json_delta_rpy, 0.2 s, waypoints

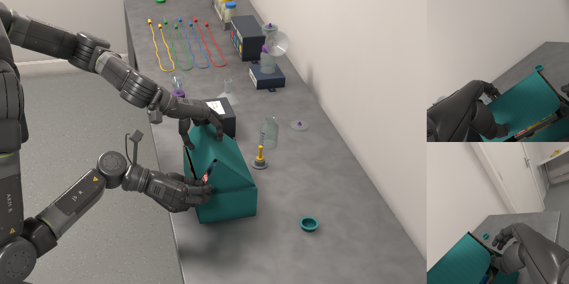R 429 -228 114, 92 13 -37, 14 -99 0, 17, tips 15 30 124, 24 63 126, 6 63 125, -10 39 63, -21 39 58. L 487 -107 159, 28 -6 -96, -94 19 -29, 59, tips 15 -9 125, 23 -83 126, 6 -83 125, -10 -41 61, -22 -40 56. Base. Camera -12 -1252 1009, 34 75 -57, 91 -41 0

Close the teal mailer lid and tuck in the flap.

{"right": {"position": {"x": -2.1, "y": -0.8, "z": 2.1}, "thumb": {"thumb_x": -0.1, "thumb_y": 0.2, "thumb_z": 0.0}, "index": {"index_x": 0.0, "index_y": 0.1, "index_z": 0.0}, "middle": {"middle_x": 0.0, "middle_y": 0.3, "middle_z": 0.1}, "ring": {"ring_x": 0.0, "ring_y": 0.0, "ring_z": 1.6}, "little": {"little_x": 0.5, "little_y": 0.3, "little_z": 0.2}}, "left": {"position": {"x": 1.9, "y": 0.6, "z": -1.8}, "rotation": {"roll": 0.0, "pitch": 0.0, "yaw": -0.5}, "grip": 0.45, "thumb": {"thumb_x": 0.0, "thumb_y": -3.0, "thumb_z": 0.0}, "index": {"index_x": 0.0, "index_y": 2.0, "index_z": 0.0}, "middle": {"middle_x": 0.0, "middle_y": 3.5, "middle_z": -0.2}, "ring": {"ring_x": 0.0, "ring_y": 0.0, "ring_z": -1.9}, "little": {"little_x": 0.0, "little_y": 0.0, "little_z": -2.0}}, "base": {"forward": 0.0, "left": -0.1, "turn_left": 0.0}}
